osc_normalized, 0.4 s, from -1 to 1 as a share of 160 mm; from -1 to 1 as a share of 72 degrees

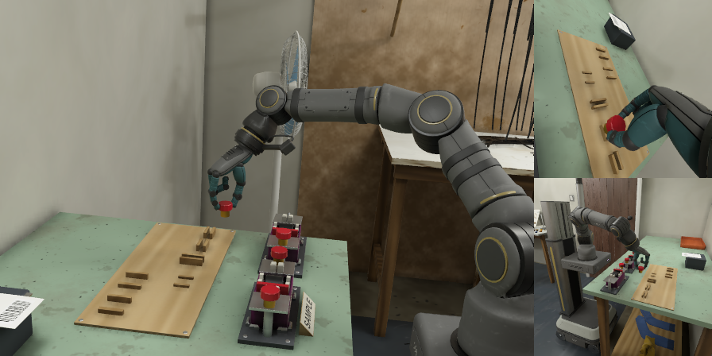R 533 -249 109, 0 -1 -100, 85 52 -1, 12, tips 13 22 104, 13 56 105, 6 38 52. Base. Camera 386 771 485, 6 -95 -30, -99 -8 6

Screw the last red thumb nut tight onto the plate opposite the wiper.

[-0.418, -0.306, -0.020, 0.000, -0.004, 0.392, 1.00, 0.000, 0.000, 0.000, 0.000, 0.000, 0.000, 0.000, 0.000, 0.000, 0.000, 0.000, 0.000]
